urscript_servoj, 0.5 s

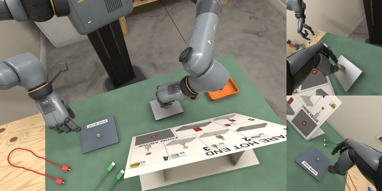R joints 87 113 -90 127 -106 48 -132, 482 -306 144, 5 -1 -100, 100 -8 5, 24, tips 17 18 123, 26 74 125, 6 44 75, -13 41 67. L joints 74 40 -62 77 120 -82 -74, 564 22 87, -4 -4 -100, 53 85 -5, 2, tips 17 -34 123, 25 -60 125, 6 -45 64, -13 -42 57. Torso joints 625. Base. Camera 782 -133 653, -45 14 -88, 50 86 -11
servoj([1.5188, 1.9651, -1.5712, 2.2120, -1.8520, 0.8447, -2.3021]) # right
rq_move(191) # right
set_thumb([0.017, 0.018, 0.123]) # right
set_index([0.026, 0.074, 0.125]) # right
set_middle([0.006, 0.044, 0.075]) # right
set_ring([-0.013, 0.041, 0.067]) # right
servoj([1.2885, 0.6955, -1.0904, 1.3434, 2.0923, -1.4259, -1.2851]) # left
rq_move(251) # left
set_thumb([0.017, -0.034, 0.123]) # left
set_index([0.025, -0.060, 0.125]) # left
set_middle([0.006, -0.045, 0.064]) # left
set_ring([-0.013, -0.042, 0.057]) # left
set_torso([0.625])
set_base([0.000, 0.000, 0.0000])

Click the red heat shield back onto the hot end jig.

set_thumb([0.017, 0.019, 0.123]) # right
servoj([1.2879, 0.6952, -1.0905, 1.3430, 2.0917, -1.4253, -1.2861]) # left
rq_move(222) # left
set_thumb([0.017, -0.026, 0.123]) # left
set_index([0.025, -0.066, 0.124]) # left
set_middle([0.006, -0.044, 0.071]) # left
set_ring([-0.013, -0.041, 0.062]) # left
